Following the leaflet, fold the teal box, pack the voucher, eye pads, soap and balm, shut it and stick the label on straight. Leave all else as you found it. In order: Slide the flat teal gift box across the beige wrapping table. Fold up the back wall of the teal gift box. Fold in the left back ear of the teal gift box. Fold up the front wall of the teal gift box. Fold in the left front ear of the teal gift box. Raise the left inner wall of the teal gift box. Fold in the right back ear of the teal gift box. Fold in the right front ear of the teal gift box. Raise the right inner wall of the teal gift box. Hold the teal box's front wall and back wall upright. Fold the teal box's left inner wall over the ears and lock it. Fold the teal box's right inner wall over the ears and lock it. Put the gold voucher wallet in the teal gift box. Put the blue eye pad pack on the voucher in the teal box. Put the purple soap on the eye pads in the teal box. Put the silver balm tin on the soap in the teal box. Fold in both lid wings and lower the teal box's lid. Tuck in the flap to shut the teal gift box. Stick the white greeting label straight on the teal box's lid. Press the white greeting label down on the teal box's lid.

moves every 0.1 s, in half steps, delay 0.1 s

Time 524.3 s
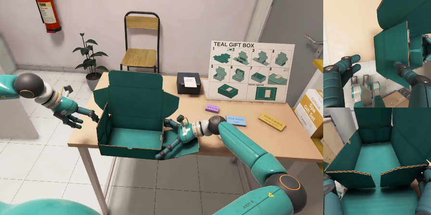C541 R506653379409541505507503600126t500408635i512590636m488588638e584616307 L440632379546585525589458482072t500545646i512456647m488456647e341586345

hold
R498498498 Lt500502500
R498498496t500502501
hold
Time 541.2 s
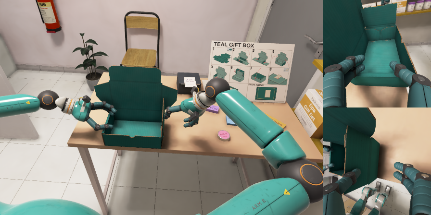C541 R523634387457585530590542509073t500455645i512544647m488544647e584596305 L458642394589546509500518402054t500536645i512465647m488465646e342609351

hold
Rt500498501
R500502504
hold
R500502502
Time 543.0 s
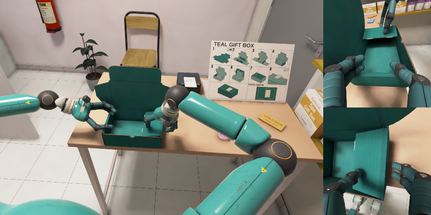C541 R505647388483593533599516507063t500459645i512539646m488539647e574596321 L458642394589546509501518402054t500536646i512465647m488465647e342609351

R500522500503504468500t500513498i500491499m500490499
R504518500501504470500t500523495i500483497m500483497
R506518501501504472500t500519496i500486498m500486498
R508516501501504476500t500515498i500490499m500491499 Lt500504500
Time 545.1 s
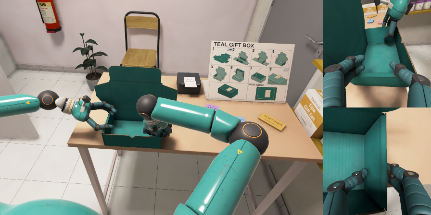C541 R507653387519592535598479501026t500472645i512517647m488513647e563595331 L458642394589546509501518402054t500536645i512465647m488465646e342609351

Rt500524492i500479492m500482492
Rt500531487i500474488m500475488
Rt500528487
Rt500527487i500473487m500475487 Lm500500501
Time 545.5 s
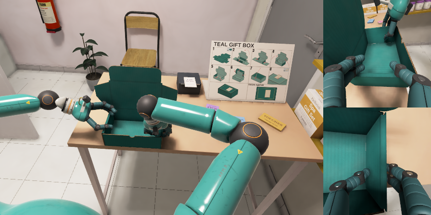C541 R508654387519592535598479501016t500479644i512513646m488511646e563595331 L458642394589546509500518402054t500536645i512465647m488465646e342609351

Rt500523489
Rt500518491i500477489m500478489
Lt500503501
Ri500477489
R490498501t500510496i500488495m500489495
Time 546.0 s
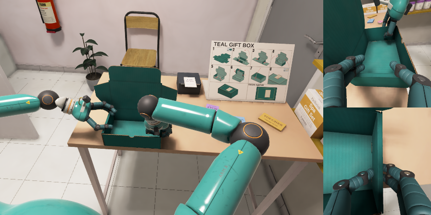C541 R509654387520592535598478500004t500486642i512508645m488505645e563595331 L458642394588546509500518402054t500536645i512465647m488465647e342609351

R492498501t500501500i500500499m500500499
R492498501498498504500t500499500i500502500m500502500
R494498501499498510500t500498499i500502499m500502499
R496496500499498512500t500497499i500502499m500502499 Lm500500499
R498496500499498512500t500492501i500509500m500510500
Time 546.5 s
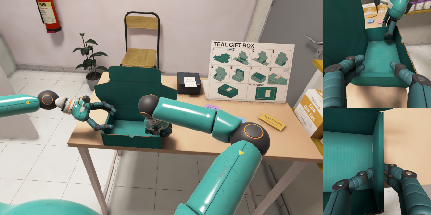C541 R508653387516593534598483501010t500484642i512512645m488510645e565595329 L458642394588546509501518402054t500536645i512465647m488465647e341609351

R498496500500500514500t500492503i500512501m500515501
R500498500501500514500i500512501m500515501e514496484
R502500502501500510500t500497502i500506501m500508501
R502500502t500498501m500502500
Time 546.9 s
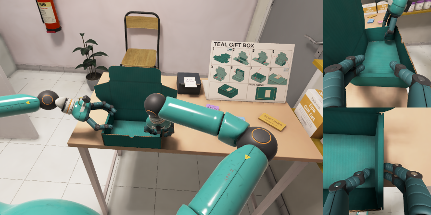C541 R508653386507594535600492502031t500476644i512524646m488524646e568595326 L458642394588546509500518402054t500536646i512465647m488465646e342608351

Rt500499501m500499500
Rt500499501i500499500
hold
R502488502502494502500t500498500i500501500m500501500 Lm500500501
R504462502505482508500
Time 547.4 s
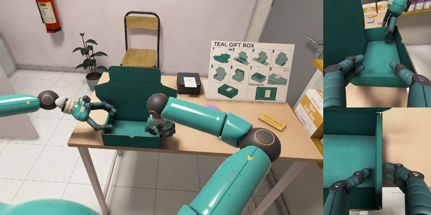C541 R508652386506594535600493502033t500475645i512525646m488524646e569595326 L458642394589546509500518402054t500536646i512465647m488465646e342608351

R504446500509470509500t500497500i500503500m500503500
R502448500513464509500i500502500
R502460502517458506500t500497500i500503500m500503500
R502476504523452504500t500498500
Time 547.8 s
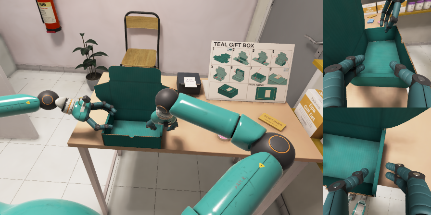C541 R508641386491590542597498524038t500472645i512527647m488527646e576593317 L458642394589546509500518402054t500536646i512465647m488465647e342608351

R500486504528446503500t500498500i500503500m500503500
R499488506531444505500
R499490508527442509500t500498500i500502500m500503500
R499496508525442511500t500498500 Lm500501499
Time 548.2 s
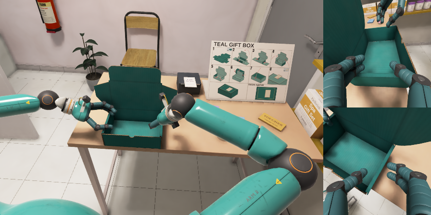C541 R508637387469580552580492560043t500470645i512530647m488530646e583596306 L458642394589546509500518402054t500536646i512465647m488465647e342608351

R501500510526442515500t500497500i500502500m500502500
R499506510522442516500i500502500
R499508512520444518500t500497500i500503500m500502500
R498510514518444520500e500560514
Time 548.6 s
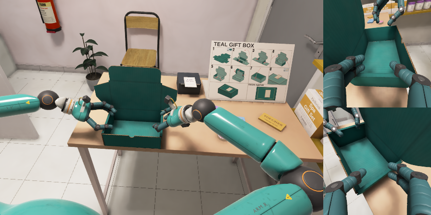C541 R507637389439566545550487586048t500467645i512532647m488532646e586603302 L458642394589546509500518402054t500536646i512465647m488465646e342608351

R497512512516444520500t500498500i500503500m500503500e491572529
R495514513514444521500t500498500e480572542
R495516511510454519500
R495524507505472512500 Lm500499500
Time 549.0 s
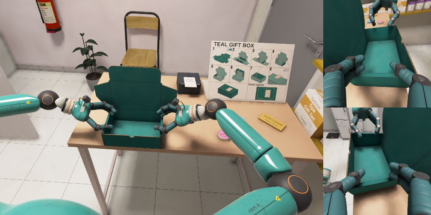C541 R506639391416550522515482597053t500465645i512534647m488534646e583617310 L458642394588546509501518402054t500536646i512465647m488465646e342609351

R496528504503488506500
R500526502
R502528502
R500534502 Lm500500501
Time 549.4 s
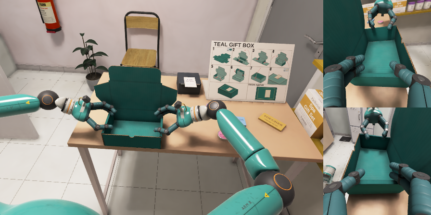C541 R505642391412545515507481598053t500465645i512535647m488534646e581621311 L458642394588546509500518402054t500536646i512465647m488465646e342609351

R500538502
R502544502t500498501
R502548504 Lm500501500
R502548504
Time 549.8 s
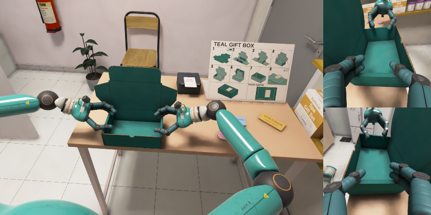C541 R505643391412545515508483598051t500467645i512535647m488535646e581621312 L457642394589546509501518402054t500535646i512465647m488464647e342609351

Rt500496502
Rt500495502
hold
R502540504508498497500t500495502m500500501 L500514500t500505500
R502522504t500495502 L496500498
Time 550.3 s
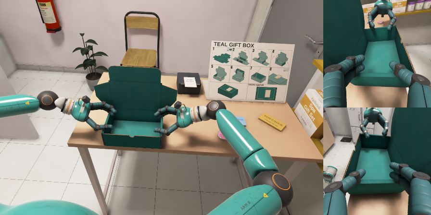C541 R505643391412545514507484598052t500466645i512535647m488535646e581621312 L457642394589546509501518402053t500535646i512465647m488465647e341609351

R502504504t500494501 L492484499
R504482502 L490466499504502500500
R508460499510500499500e507478491 L488452499506502499500t500501500
R512440499510500501500t500500499e509466489 L488448497t500497500
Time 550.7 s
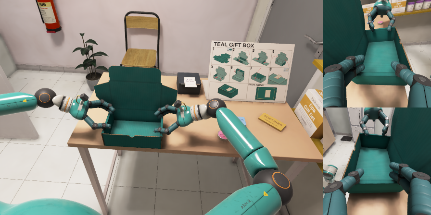C541 R506640391413546514506482598057t500461646i512535647m488535647e581619312 L455637394588546509500520402058t500540646i512465647m488465647e340606349

R512448499t500503499m500500499e505476493 L490456499504500500500
R508474499 L494478501
R502494500502500500500t500503500
Lt500499500
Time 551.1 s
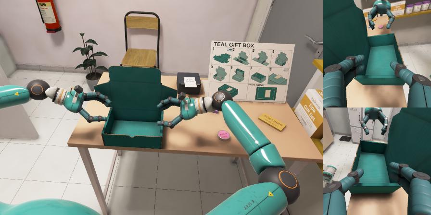C541 R508631391413546516506478597055t500463646i512535647m488535646e582615311 L454630394588546510499522402055t500537646i512465647m488465647e339603347

Rt500501500
hold
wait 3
R522500496 L488488479
R545500491 L471474455e469470459
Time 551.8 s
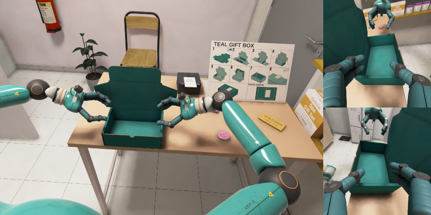C541 R508631391413546516506478597054t500464646i512535647m488535646e583615310 L453630393588546510499522402054t500536646i512465647m488465647e337603346

R567500485 L459460434e457454436
R581500483 L451454421
R585500485 L449452417
R581500485 L449454421
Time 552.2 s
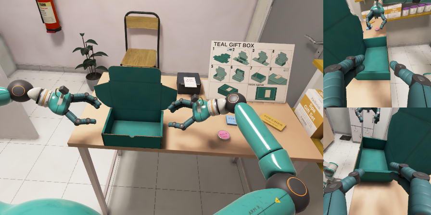C541 R524631388413546517507478597054t500464646i512535647m488535646e586614304 L444621379588545510500522402054t500536646i512465647m488465647e328593329

R567502487 L459462434
R549502491 L471472451
R526502497 L485484475
R508500499 L495496492
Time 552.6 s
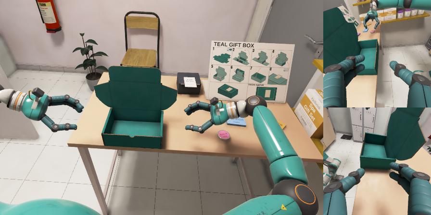C541 R537631385412545517507478597054t500464646i512535647m488535646e587614301 L436613366588546510500522403054t500536646i512465647m488465647e324587315

hold
hold
hold
B502497502
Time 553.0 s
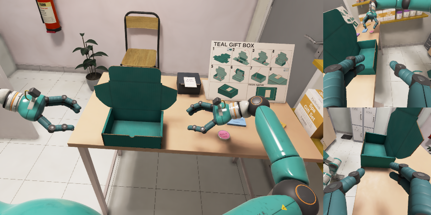C541 R537631385412546516507478597054t500464646i512535647m488535646e587614301 L436613365588546510500522402054t500536646i512465647m488465647e324587315

B505491504
B509484507
B513479510
B516474513
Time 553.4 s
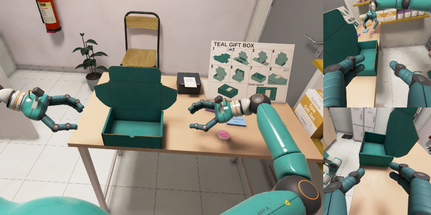C541 R541631389412546515505478597054t500464646i512535647m488535646e593614306 L440613367588546512501522402054t500536646i512465647m488465647e329587315

B518470515
B519467516
B520466517
B521466517
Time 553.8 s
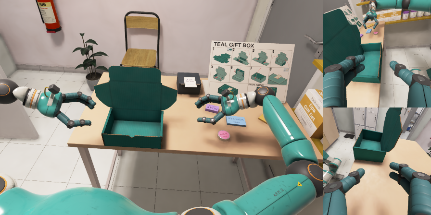C541 R550631399412546510500478597054t500464646i512535647m488535646e605614319 L450613372588546516506522403054t500536646i512465647m488465647e341587315

B520466517
B519468516
B517472514
B514477512
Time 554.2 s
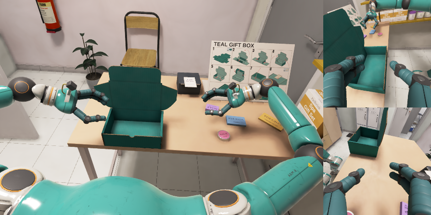C541 R558632410411545506495478597054t500464646i512535647m488535646e617614332 L460613378587546520511522403054t500536646i512465647m488465647e354587315

B511482509
B507487506
B503493503
hold
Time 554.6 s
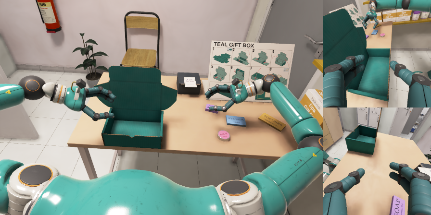C541 R561632414411545504493478597054t500464646i512535647m488535646e622614338 L464613381586546522513522403054t500536646i512465647m488465647e359587315

hold
hold
hold
R506500500498500498500t500499500i500501500m500501500 L498500500500500504500
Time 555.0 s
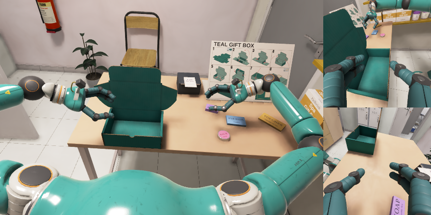C541 R561631414411546504493478597054t500464646i512535647m488535646e622614337 L463613381586546522513522403054t500536646i512465647m488465647e359587315

R524500501490504490500t500491500i500509500m500509500 L482496501495504518500
R548504501481510479500 L458492505489506536500
R574508502475516469500 L426492504482506554500
R592514503471520463500 L400494497480506565500
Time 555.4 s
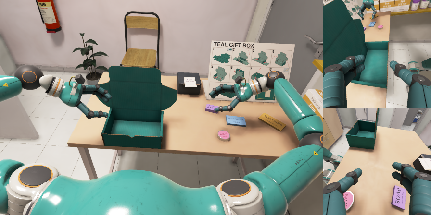C541 R571633414419558503498491600069t500456646i512542647m488542646e622610338 L454612381573566515504517402054t500536646i512465647m488465647e360587319

R602516503469526461500 L391498479480504571500
R604516503469530459500 L391506463482502572500
R604514503473532457500e492468508 L397514455486498570500e504500514
R602514503477536457500e494468506 L405520451490496566500e502496504
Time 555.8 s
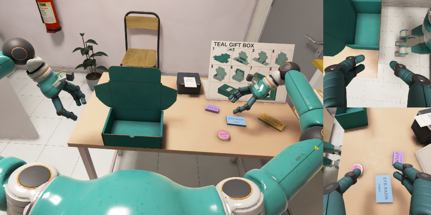C541 R593637415440580503519511598071t500456646i512543647m488543646e620604340 L430614374531595504499505400054t500536646i512465647m488465647e361588325

R604512503481538457500 L425520458492498556500
R604512503483538458500 L447516468493498542500
R604512505485538460500 L472510483495500524500
R602510505489536460500
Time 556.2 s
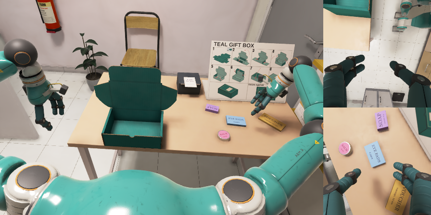C541 R617640416468595504549513586071t500456646i512543647m488543646e618600342 L417617368501600500500500400054t500536646i512465647m488465647e361587325

R598510505491534462500 L500502500
R592512505491530464500
R574516504493524468500
R554514504497518476500
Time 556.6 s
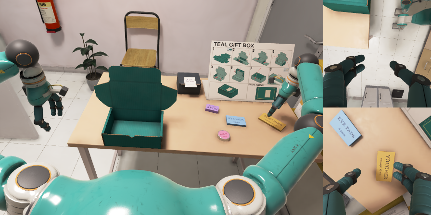C541 R637642416495600502570502572071t500456646i512543647m488543646e615599346 L417618368500600500500500400054t500536646i512465647m488465647e361587326

R528510503498510486500
hold
hold
R500500500
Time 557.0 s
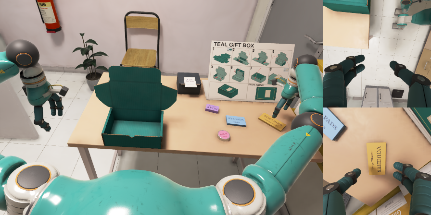C541 R641644416501600501573499569071t500456646i512543647m488543646e614599347 L417618368500600500499500400054t500536646i512465647m488465647e361587326

hold
hold
L500500498
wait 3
R498530504500502500500
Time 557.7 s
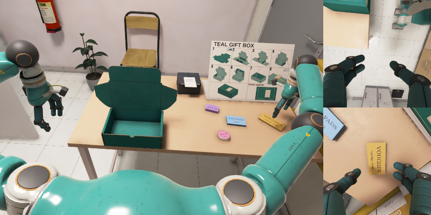C541 R641644416501600501573499569071t500456646i512543647m488543646e614599347 L417618367500600500499500400054t500536646i512465647m488465647e361587326

R498558506500504500500
R498566504e510522492
R498560502e510514490
R500548500e506514492
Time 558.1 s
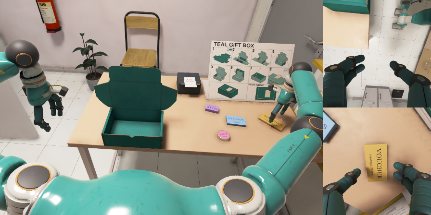C541 R640655417501600501574499567071t500456646i512543647m488543646e616603345 L417618367500600500499500400054t500536646i512465647m488465647e361587326

R500536500e504516496 Le500498498
R500518500
hold
R500510502
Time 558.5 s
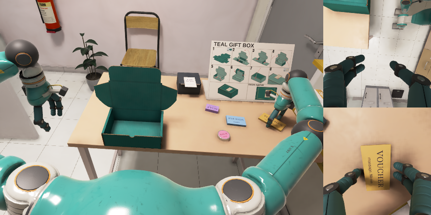C541 R640660417501600501574499567070t500456645i512543647m488543646e616605345 L417618367500600500499500400054t500536646i512465647m488465647e361587325

hold
Rt500498500
R500506502
R500502502t500504500i500496500m500495500
Rt500505500i500495500
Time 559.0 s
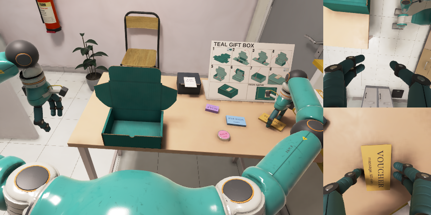C541 R640660417500600500574499567070t500456645i512543647m488543646e616605346 L417618367500600500499500400054t500536646i512465647m488465647e361587325

Ri500495500m500495500
Rt500505500i500495500m500495500
Rt500505500i500495500m500495500
Ri500495500m500495500
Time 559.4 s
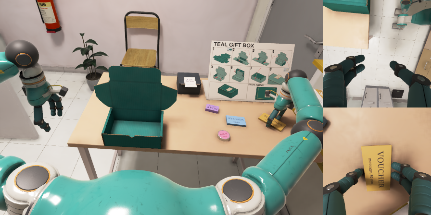C541 R640660417501600501574499567060t500460645i512537647m488536646e616605345 L417618367500600500500500400054t500536646i512465647m488465647e361587325

Rt500505500i500495500m500495500
Ri500495500m500495500
Rt500501500i500499500m500500501
Rt500504500i500498500m500498500
Rt500505500
Rt500506500i500497499m500497499
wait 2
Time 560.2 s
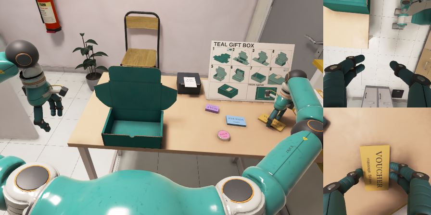C541 R640660417501600501574499567056t500461645i512533647m488533647e616605345 L417618367500600500499500400054t500536646i512465647m488465647e361587325

R502496500
R502486500i500497500
R502460502
R494438500502498500500
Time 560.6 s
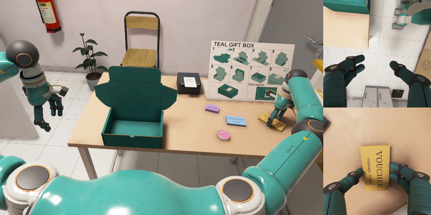C541 R640658417501600501574499567055t500462646i512534646m488534646e616604345 L417618367500600500499500400054t500536646i512465647m488465647e361587325

R464446497502482498500
R432466490502464496500
R406478487502458494500
R392480483504460496500
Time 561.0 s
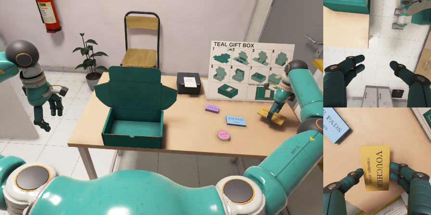C541 R630648416503600503561496579055t500462646i512534647m488534646e620600339 L417618367500600500499500400054t500536646i512465647m488465647e361587325

R387484479502460496500e513484472
R387486477500460498500e504482486
R387486477500456500500e500492498
R389484473500452500500e498494502
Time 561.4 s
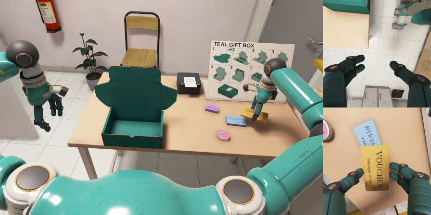C541 R606644411505600506534493594055t500462646i512534647m488534646e621597335 L417618367500600500500500400054t500536646i512465647m488465647e361587325

R391486469498448500500
R393484467496444502500
R393484465496440502500
R391486465496440504500
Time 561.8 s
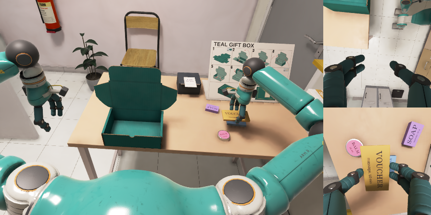C541 R583641405502600506495494600055t500462646i512534647m488534646e620596338 L417618367500600500499500400054t500536646i512465647m488465647e361587325

R393486465496440504500
R393486467496440504500e473496537
R391486471496440502500e465494545
R389488473498444502500
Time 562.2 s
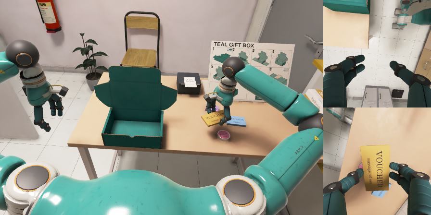C541 R559637397498600504451495587055t500462646i512534647m488534646e614596347 L417618367500600500500500400054t500536646i512465647m488465647e361587326

R389490477498448502500
R389490481498450502500
R386490485500454502500
R386492489500458500500e420492558
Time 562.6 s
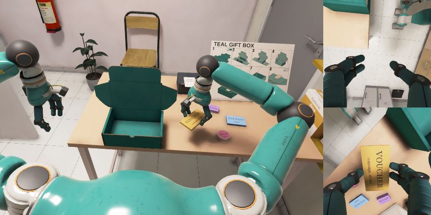C541 R534635392496600502421495562055t500462646i512534647m488534646e600596360 L417618367500600500500500400054t500536646i512465647m488465647e361587326

R386492493500462498500
R386492495500464498500
R386494497500466498500e403482539 L498502500
R388494499500466498500e397468529
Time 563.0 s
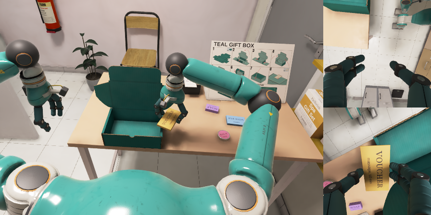C541 R510633390497600500407497536055t500462646i512534647m488534646e579593371 L417618367500600500499500400054t500536646i512465647m488465647e361587325

R388494501500468496500e393476523
R394496503500468496500e395488517
R416500504500470498500
R440502502502474500500
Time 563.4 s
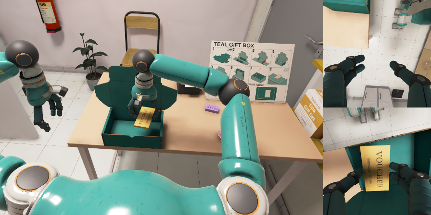C541 R486632390500600499401500513055t500462646i512534647m488534646e557590375 L417618367500600500499500400054t500536646i512465647m488465647e361587325

R468502501502484500500
hold
hold
hold
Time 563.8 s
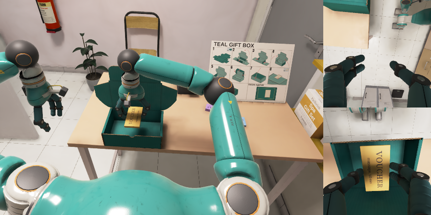C541 R480633390500600500400500503055t500462646i512534647m488534646e553590375 L417618367500600500499500400054t500536646i512465647m488465647e361587325

R502526508500500502500
R502556516500500504500
R504576516
R502580510
